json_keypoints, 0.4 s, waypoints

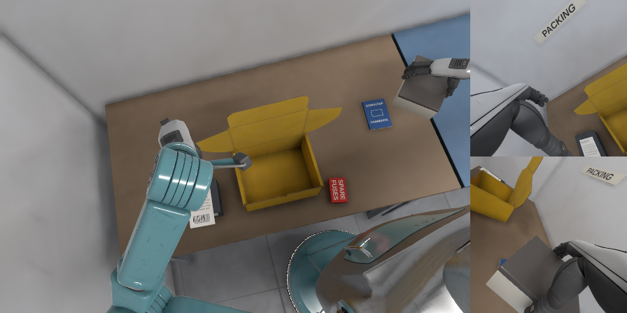R 409 -393 179, 11 7 -99, 83 55 13, 96, tips 16 -10 123, 21 115 118, 5 112 122. L 425 285 497, 0 0 -100, -100 0 0, 96, tips 15 12 123, 21 -106 124, 4 -106 125. Base. Camera 171 253 1096, 33 -6 -94, -46 -88 -10
{"right": {"points": [396.5, -401.0, 298.0, 361.3, -424.6, 171.6, 457.3, -361.1, 186.3], "thumb": [15.8, -9.8, 122.6], "index": [21.4, 114.7, 118.4], "middle": [4.5, 112.3, 122.5]}, "left": {"points": [425.2, 284.9, 616.6, 367.2, 284.8, 496.6, 483.2, 284.9, 496.6], "thumb": [15.2, 12.0, 123.1], "index": [21.2, -105.7, 124.2], "middle": [4.1, -106.2, 125.3]}, "base": [0.0, 0.0, 0.000]}

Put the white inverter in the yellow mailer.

{"right": {"points": [385.6, -364.8, 299.1, 351.5, -387.8, 172.8, 445.5, -325.6, 187.3], "thumb": [13.8, 13.2, 124.6], "index": [20.4, 89.4, 124.7], "middle": [4.5, 94.3, 124.5]}, "left": {"points": [425.3, 285.8, 616.4, 367.2, 285.6, 496.4, 483.2, 285.8, 496.4]}, "base": [0.1, 0.1, 0.000]}
